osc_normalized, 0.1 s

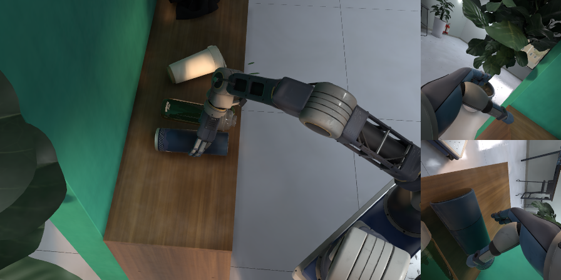R 756 170 716, 49 21 -85, -69 69 -23, 81, tips 13 -14 101, 18 91 103, 3 94 103, -11 94 100. L 315 477 860, 99 -10 -14, -10 -100 1, 81, tips 13 10 103, 18 -89 104, 3 -89 105, -11 -90 102. Camera 174 586 1845, 42 -33 -85, -64 -77 -2

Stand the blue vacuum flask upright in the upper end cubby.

[0.034, 0.016, -0.067, 0.000, 0.000, 0.000, -1.00, 0.000, 0.016, 0.006, -0.001, -0.022, 0.013, 0.000, -0.007, 0.003, 0.000, -0.016, 0.006, 0.000, 0.000, 0.000, 0.000, 0.000, 0.000, -1.00, 0.000, 0.000, 0.000, 0.000, 0.000, 0.000, 0.000, 0.000, 0.000, 0.000, 0.000, 0.000]
